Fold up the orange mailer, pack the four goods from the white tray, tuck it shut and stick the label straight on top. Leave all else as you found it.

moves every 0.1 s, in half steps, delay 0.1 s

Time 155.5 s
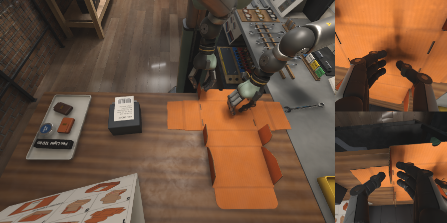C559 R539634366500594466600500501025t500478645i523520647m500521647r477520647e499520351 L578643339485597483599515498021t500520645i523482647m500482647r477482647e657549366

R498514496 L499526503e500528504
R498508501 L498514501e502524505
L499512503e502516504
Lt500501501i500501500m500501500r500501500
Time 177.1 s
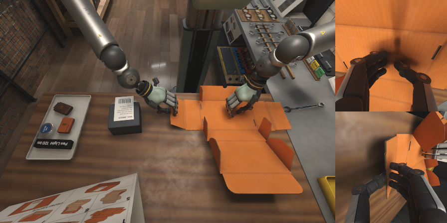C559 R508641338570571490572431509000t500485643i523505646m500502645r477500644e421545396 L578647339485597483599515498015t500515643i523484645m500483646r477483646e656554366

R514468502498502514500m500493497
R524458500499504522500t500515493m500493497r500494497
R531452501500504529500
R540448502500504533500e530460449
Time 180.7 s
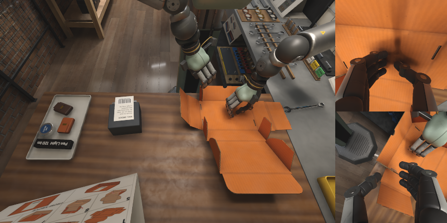C559 R538618362542591497551474418039t500469644i523526647m500526646r477526646e438526374 L578647339485597483599515498015t500515643i523484645m500483646r477483646e656554366

R560558541513548485500t500503500e535560465
R543552522508538490500t500502500e530552473
R531546510504528494500
R515526504501514497500
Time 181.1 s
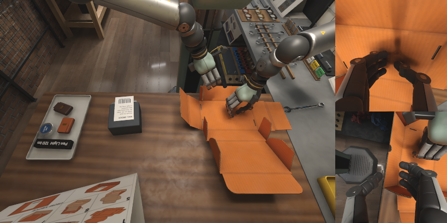C559 R550629369548587492521479404036t500472645i523526647m500526646r477526646e445538366 L578647339485597483599515498015t500515643i523484645m500483646r477483646e656554366

hold
R500500500
hold
hold
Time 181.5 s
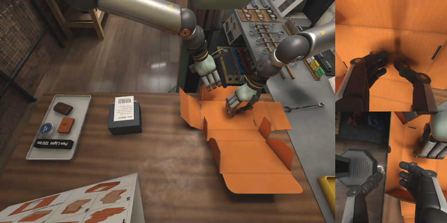C559 R551632369549587489515480403036t500472645i523526647m500526646r477526646e447542365 L578647339485597483599515498015t500515643i523484645m500483646r477483646e656554366

hold
R508512499502508499500
R514524498504514498500
R518528501504516498500
R517526499504516498500
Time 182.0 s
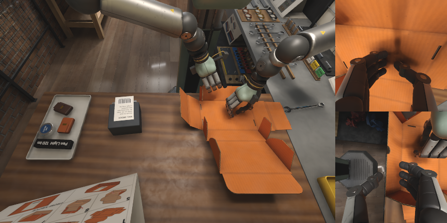C559 R553635369549587488509481402036t500472645i523526647m500526646r477526646e449544364 L578647339485597483599515498015t500515643i523484645m500483646r477483646e656554366

R513520499502512499500
R509514500501508497500
R505508502
R501504502500502500500
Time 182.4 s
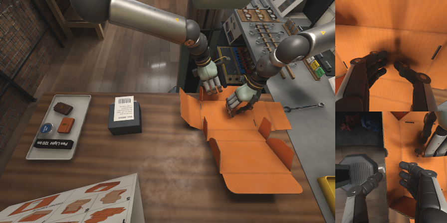C559 R556640368548586485500483401036t500472645i523526647m500526646r477526646e452549362 L578647339485597483599515498015t500515643i523484645m500483646r477483646e656554366

hold
hold
Rt500502500i500498500m500499500r500499500
R500498500t500505500i500494500m500495500r500495500
hold
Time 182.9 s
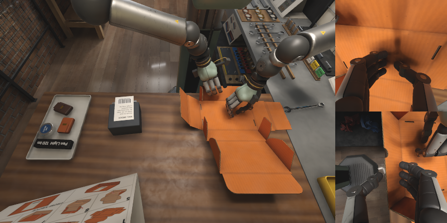C559 R556640368548586485499483401035t500472645i523526647m500525646r477526646e452550362 L578647339485597483599515498015t500515643i523484645m500483646r477483646e656554366

Rt500505500i500494500m500495500r500495500
Rt500505500i500494500m500495500r500495500
Rt500505500i500494500m500495500r500495500
Rt500505500i500494500m500495500r500495500
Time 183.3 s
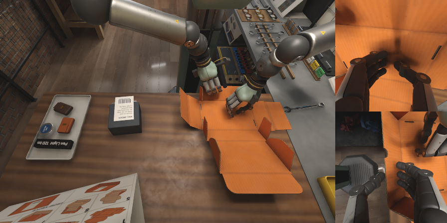C559 R556640368548586485499483401024t500478645i523519647m500520646r477520646e452550362 L578647339485597483599515498015t500515643i523484645m500483646r477483646e656554366

Rt500505500i500494500m500495500r500495500
Rt500502500i500494500m500495500r500499500
Rt500499500i500494500m500495500
Ri500494499m500495500r500500499
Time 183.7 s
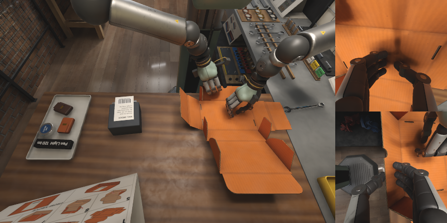C559 R556640368548586485499483401015t500481645i523512647m500514646r477517647e452550362 L578647339485597483599515498015t500515643i523484645m500483646r477483646e656554366

Ri500494500m500495500
Rm500495500
Ri500497500m500495500
Rt500506498i500497499m500498499r500498500
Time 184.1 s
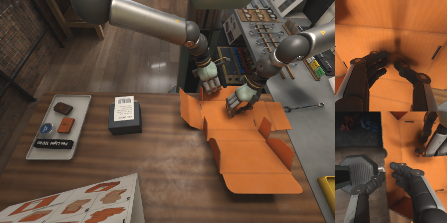C559 R556640368548586485499483401010t500480645i523505647m500508647r477518646e452550362 L578647339485597483599515498015t500515643i523484645m500483646r477483646e656554366

Rt500517493i500492496m500493496r500492498
Rt500526487i500488493m500488493r500487495
Rt500527486i500488494m500485493r500485495
Rt500526486i500490495m500484493r500485494
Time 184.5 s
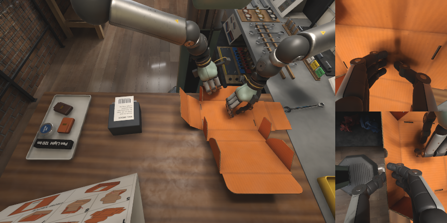C559 R556640368548586484499482402005t500485643i523499644m500509646r477517646e452549362 L578647339485597483599515498015t500515643i523484645m500483646r477483646e656554366

Ri500490494m500484492
R500504504t500524486i500489494
R501498497507500501500
R502490490513500501500
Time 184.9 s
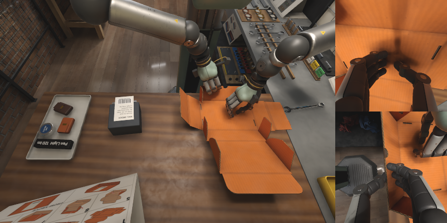C559 R556640368549586483499482402003t500487643i523500644m500508646r477516646e452550362 L578647339485597483599515498015t500515643i523484645m500483646r477483646e656554366

R502488484515498500500
R501488482513498501500
R500488480512500501500i500487493m500486493r500491496
R502490479512500503500t500520490i500488494m500489495r500495499e509480491
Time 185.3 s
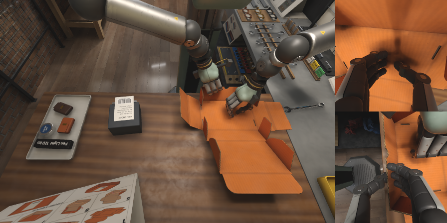C559 R556637364549587490499490401000t500488642i523500644m500506645r477511644e451546362 L578647339485597483599515498015t500515643i523484645m500483646r477483646e656554366

R500490476513500501500t500522487i500486492m500488494r500495498e509482496
R499492474513500501500e503486497
R501498473518498501500t500523487i500484492m500487494e510490493
R502504475524498500500r500496499
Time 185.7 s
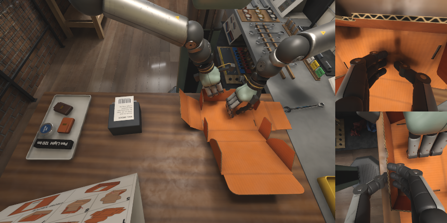C559 R556636360549587498498498400000t500489642i523501644m500505645r477509644e452543362 L578647339485597483599515498015t500515643i523484645m500483646r477483646e656554366

R501510478524500500500
R501516482518500501500
R501516487509498500500i500484491m500489495r500498500
Ri500488495m500488495r500494498
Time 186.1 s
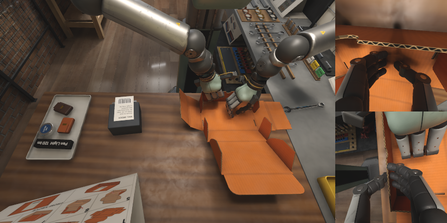C559 R556636356549586513498516401000t500488642i523500644m500503644r477507643e454543361 L578647339485597482599515498015t500515643i523484645m500483646r477483646e656554366

hold
R500512500499500503500
hold
hold
L503482503502502504500
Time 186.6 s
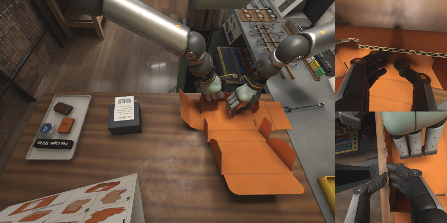C559 R556636356549586515499518402000t500488642i523500644m500503644r477506643e454543361 L578647339485597483599515498015t500515643i523484645m500483646r477483646e656554366

L505452502503502507500
L512418497505498511500t500503501r500499500
R500512500 L521400497510494513500i500499501
L543396494518480520500e564450539
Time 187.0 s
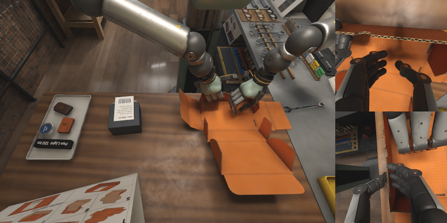C559 R556636355549586515499518402000t500488642i523500644m500503644r477506643e454543361 L579637339480597485598520498018t500518644i523483646m500483646r477483646e661549368

L567402492528464527500
L588414491536450532500
L595434488543444533500
L596458483547442531500
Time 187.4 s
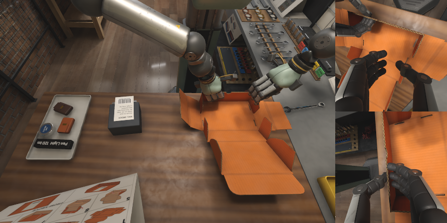C559 R556636355549586515499518402000t500488642i523500645m500503644r477506643e454543361 L591616337464593495590536527019t500519645i523482647m500482646r477482646e678541381

L590480477551444530500
L585504468553446529500
L579526460556448527500
L565550449556454527500e473514464
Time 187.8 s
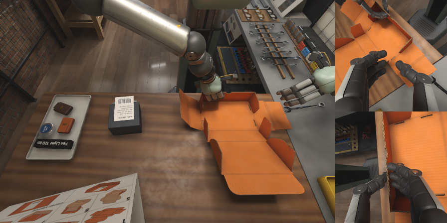C559 R556636356549586515499518402000t500488642i523500645m500503644r477506643e454543361 L611610333442581508559535573019t500519645i523482647m500482646r477482646e687543392

L547566439554460526500e445506432
L522574431543470518500e413518410
L492578429529482511500e385528401
L477570440519490507500e380534414
